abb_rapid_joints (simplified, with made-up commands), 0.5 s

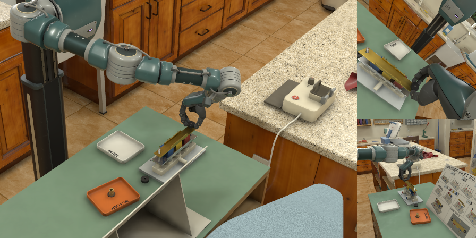R joints 82 -8 -95 32 111 -112 -141, 542 72 961, -1 0 -100, -100 -8 1, 18, tips 15 31 124, 24 64 125, 6 63 125, -10 40 63, -21 39 57. Torso joints 752. Base. Camera 1312 -1154 2045, -45 67 -59, 81 59 5
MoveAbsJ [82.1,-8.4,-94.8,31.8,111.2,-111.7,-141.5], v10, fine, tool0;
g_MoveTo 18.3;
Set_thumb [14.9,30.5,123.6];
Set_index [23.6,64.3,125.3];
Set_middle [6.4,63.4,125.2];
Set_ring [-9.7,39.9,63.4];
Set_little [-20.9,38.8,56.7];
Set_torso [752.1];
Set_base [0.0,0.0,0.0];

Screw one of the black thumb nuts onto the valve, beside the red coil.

MoveAbsJ [79.2,18.2,-88.6,69.5,116.2,-71.0,-72.4], v400, fine, tool0;
g_MoveTo 3.2;
Set_thumb [16.2,42.4,120.4];
Set_index [22.5,57.5,123.5];
Set_middle [6.2,57.0,123.0];
Set_ring [-9.7,39.9,58.8];
Set_little [-20.6,39.6,52.7];
Set_base [0.1,0.0,0.0];
